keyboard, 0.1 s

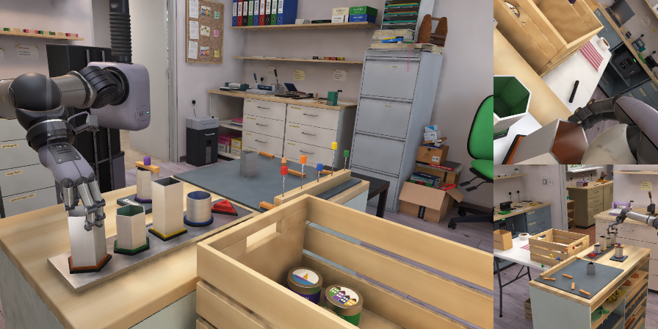R -244 241 492, 2 100 2, 74 0 -67, 53, tips 12 6 105, 21 72 105, 5 71 105, -8 36 48. Base. Camera 340, 1 28 96, 100 -5 0

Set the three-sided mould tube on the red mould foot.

> z5 thumb 0 1 0 index -1 -1 0
